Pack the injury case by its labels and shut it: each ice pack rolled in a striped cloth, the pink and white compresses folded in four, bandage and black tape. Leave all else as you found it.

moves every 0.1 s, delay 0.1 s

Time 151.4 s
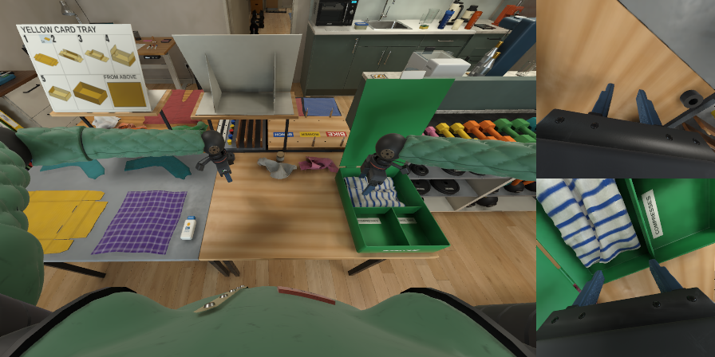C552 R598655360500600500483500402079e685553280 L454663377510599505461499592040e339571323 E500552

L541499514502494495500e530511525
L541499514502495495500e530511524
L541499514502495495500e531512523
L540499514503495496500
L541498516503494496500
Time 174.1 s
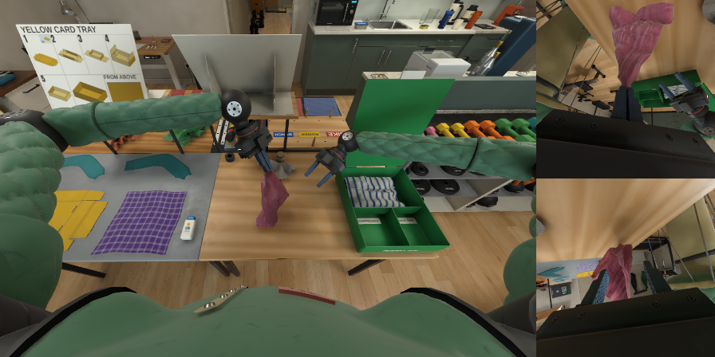C552 R541650361434553447561497421060e667573310 L498613345541585467563500578002e352570336 E500552

R483504494495492508500 L499497497500507500500
R487503495496494506500 L499497497500505500500
R490503495498495505500 L499498498500504500500
hold
hold
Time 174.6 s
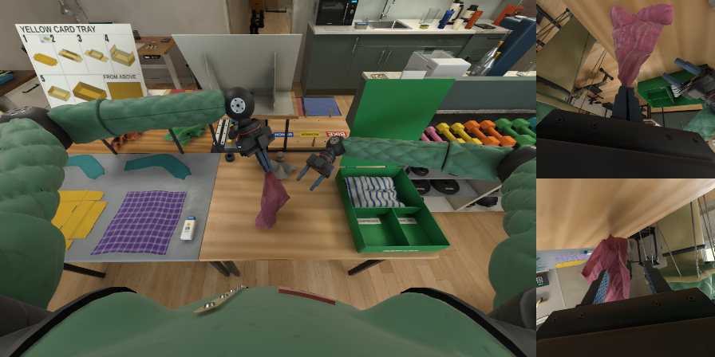C552 R535653358435541436571501429060e659581317 L498613345538585462571500571002e354569337 E500552

R499499499
L499499498
R499499499499500500500
hold
hold
hold
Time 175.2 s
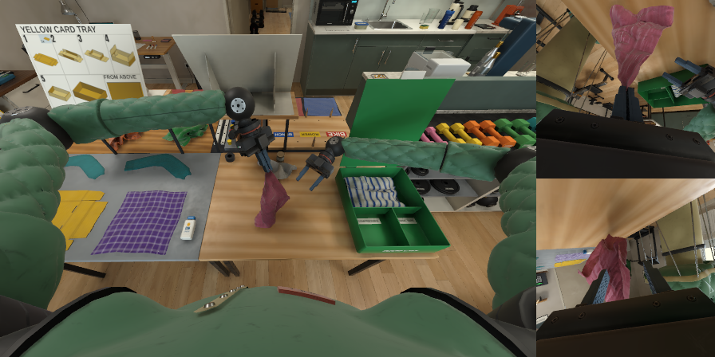C552 R534653359435540435571500429060e658582317 L498613344538585462571500571002e354569337 E500552

hold
hold
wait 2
R495500497500500500480
R491503495
R488506492
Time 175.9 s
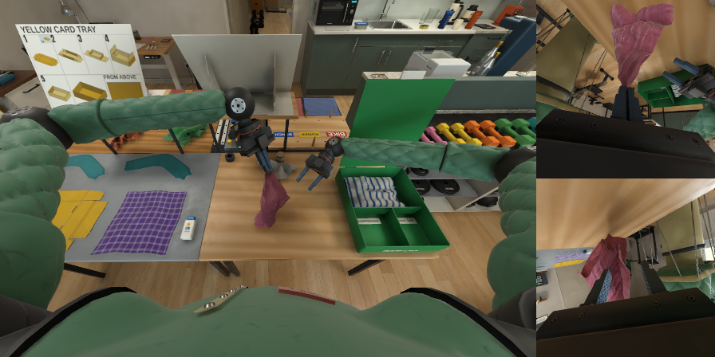C552 R533654358435540435571500429042e658582317 L498613344538585462571500571002e354569337 E500552

R486507490e490507509
R485507489e490506509
R485507489
R484507488
R484507487
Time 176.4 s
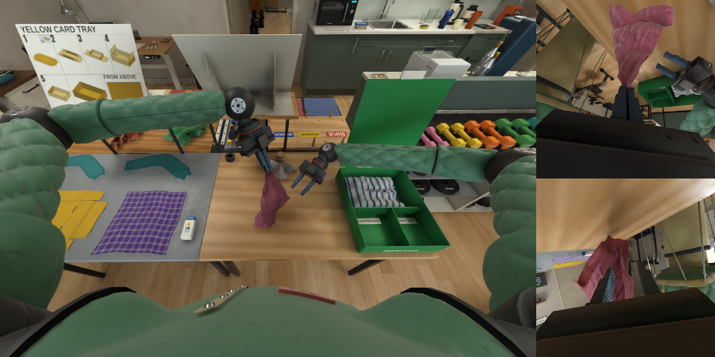C552 R526659352435540435571500429040e655585320 L498613344538585462571500571002e354569337 E500552

R485507488
R486507487
R488506488e491506507
R489505489
R492503491
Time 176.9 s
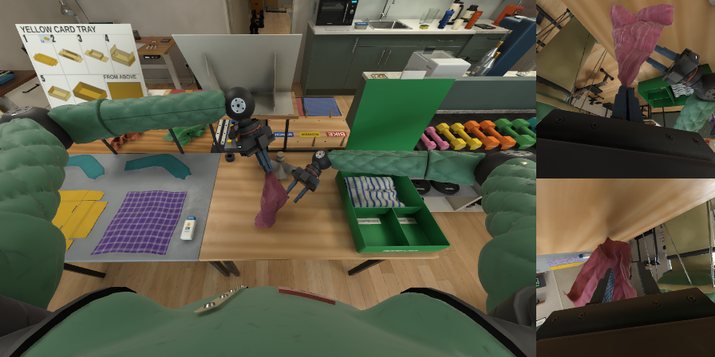C552 R520662347435540435571500429040e653588321 L498613344538585462571500571002e354569338 E500552

R494502493
R497501496
hold
hold
hold
R499498500501500499460
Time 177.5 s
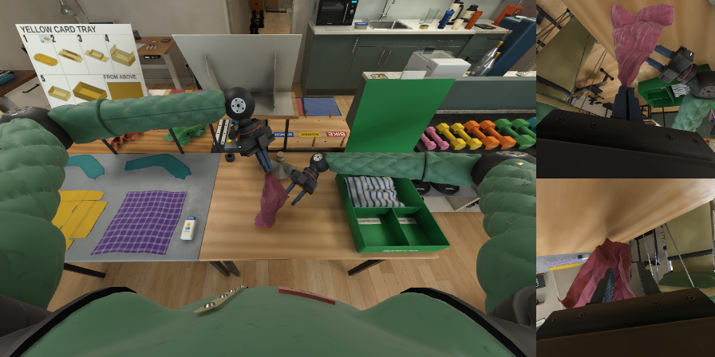C552 R518664345435540435571500429040e652589321 L498613345538585462571500571002e354569338 E500552

R498498500
R498499500500500500500
R498499500
hold
hold
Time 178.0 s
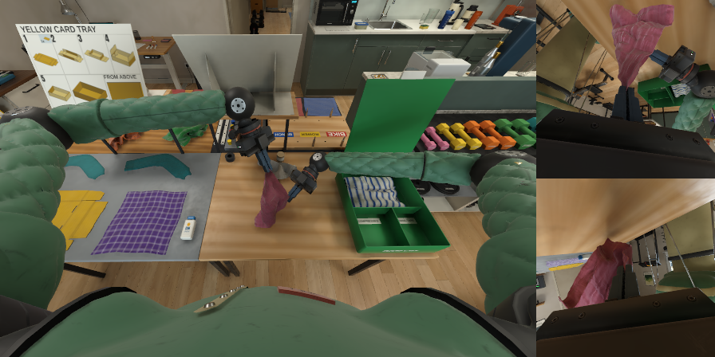C552 R517664346435541435571500429002e652589322 L498613345538585462571500571002e354569338 E500552

hold
hold
hold
hold
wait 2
R503494499502502497500 L497499499500498500500
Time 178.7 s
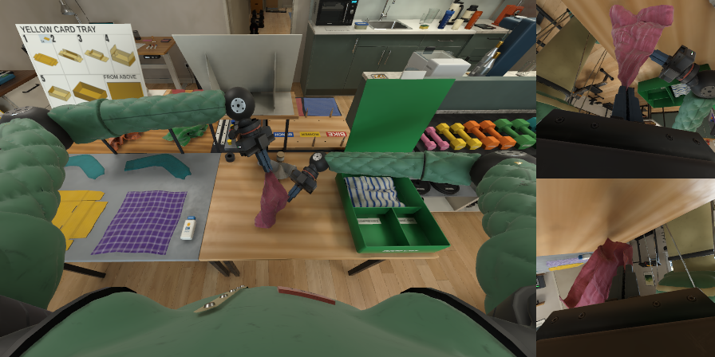C552 R517664346435541435571500429002e652589322 L498613344538585462571500571002e354569338 E500552

R507488498504505495500 L494499499500495500500
R511482497506508492500 L490499498500492499500
R512479497506510490500e518471491 L488499498500490499500
R512477498507511489500 L487500498499489499500
R511478498507511489500 L487501499499489499500
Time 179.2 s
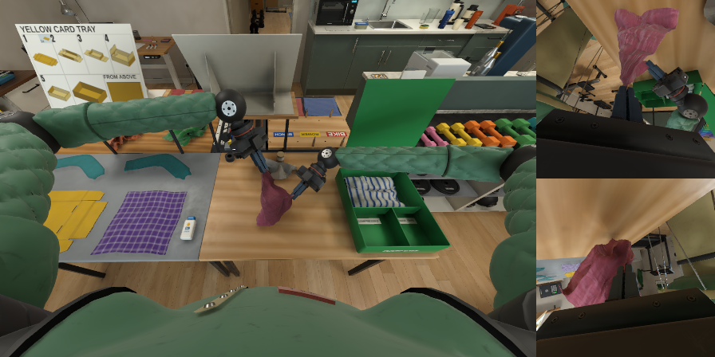C552 R522656345434554448561498421002e659579317 L494613344543584467561500579002e349569333 E500552

R511478499507510488500 L487502500500489499500
R510478499507510488500 L487502500500489499500
R507478499507510488500e507469496 L487502499499490499500e486500486
R505478499507511488500e505469498 L487502499499489499500e485499485
R503478499507511488500e502471501 L488502499500489499500e488500486
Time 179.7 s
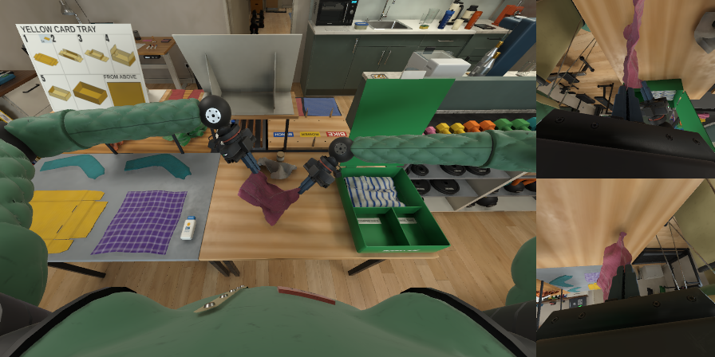C552 R527645345439573469544498410002e667563311 L488614345550583475544500590002e340569324 E500552

R502478498506511488500e498474504 L488503499500489500500
R501478498504511488500e496475507 L488503499500489500500
R501479499502511487500e494476510 L488504499500489499500
R501479499502511487500e489477513 L488505499500489499500
R499479499502511487500 L488504499500489500500
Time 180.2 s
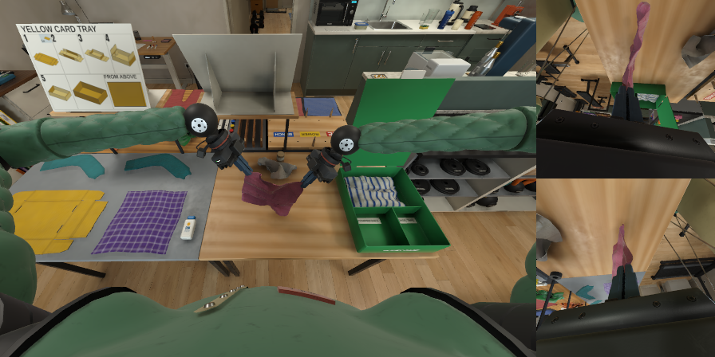C552 R529634345453587487525498403002e668548312 L482617345555582486525500597002e332569316 E500552

R498479498502511487500 L488505499500489500500
R498480497502511487500 L489506499500489499500
R498480498502510488500 L490506499500490499500
R497483499502508489500 L491505498500491500500
R497487499502506492500 L494503498500493500500
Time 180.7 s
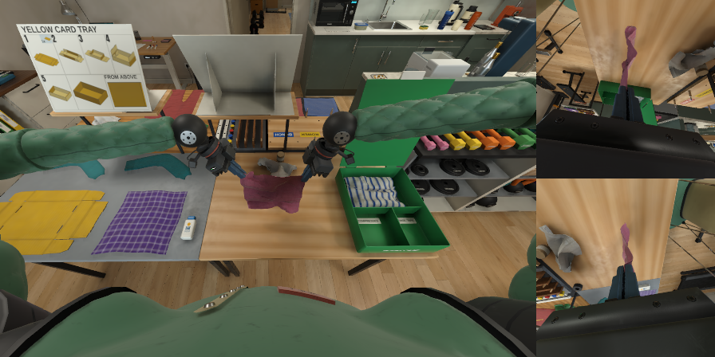C552 R528624345472596497505499400002e662536319 L476620345557582496506500600002e326569307 E500552

R498491499501505495500e486488512 L496502499500495500500
R500495498500503497500
hold
hold
hold
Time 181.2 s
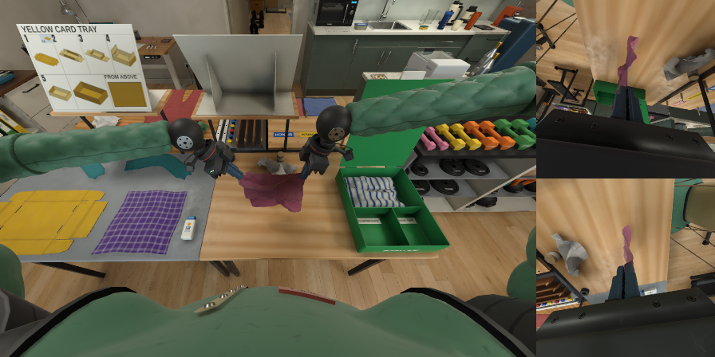C552 R528621345480598500500500400002e657530323 L474621345558582500500500600002e324570304 E500552

R500499499
hold
L501499499
L502499499
hold
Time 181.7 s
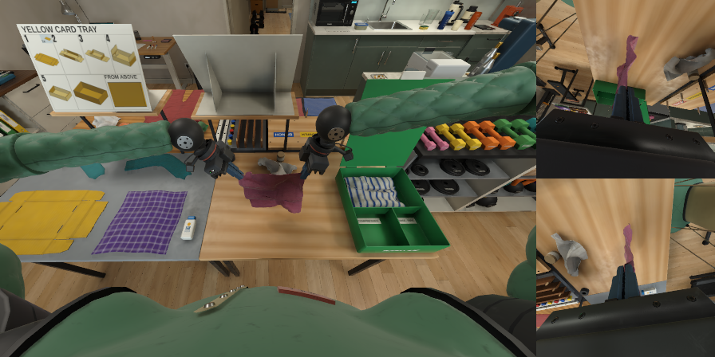C552 R527621345479598500500500400002e657530324 L475621345557582500500500600002e324570304 E500552

hold
hold
hold
hold
hold
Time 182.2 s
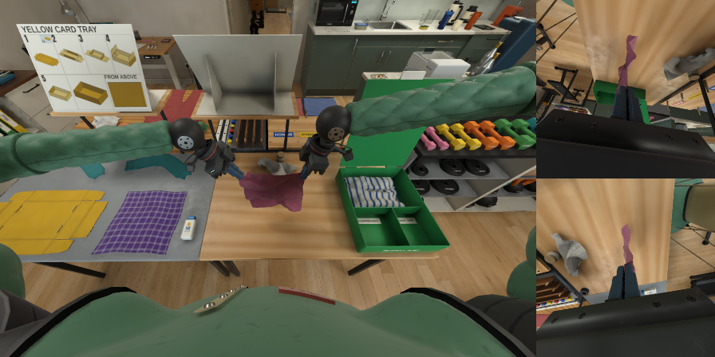C552 R527621345479598500500500400002e657530323 L475621345557582500500500600002e324570304 E500552

hold
hold
hold
hold
R501499505 L501499505500500503500
R501499512 L501500512500500507500
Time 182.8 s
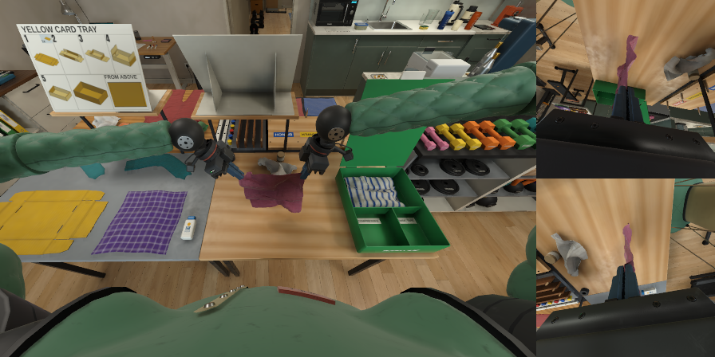C552 R527621345479598500500500400002e657530324 L475622345557582500500500600002e324570304 E500552

R502500521500500499500 L501501521500500511500
R503501526 L501501526501500513500
R503502529501501499500 L500501529501500515500e526490535
R502502528501501499500 L500502527500500515500e528488535
R502502527501500498500 L499502526500500516500e528488534
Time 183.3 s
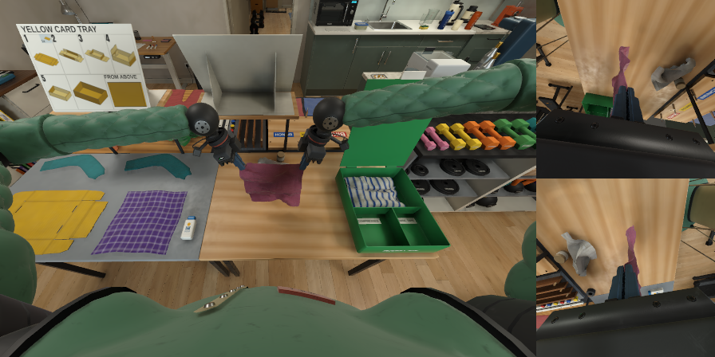C552 R528623358481598500500500400002e655531325 L475623358538592500500500600002e333567317 E500552

R501503526 L498502526501500515500e526490530
R500504527 L498503527501500510500
R500505527e488504512 L499505527500499505500
R500508526e488504512 L499508527
R500511524 L499511524501500500500
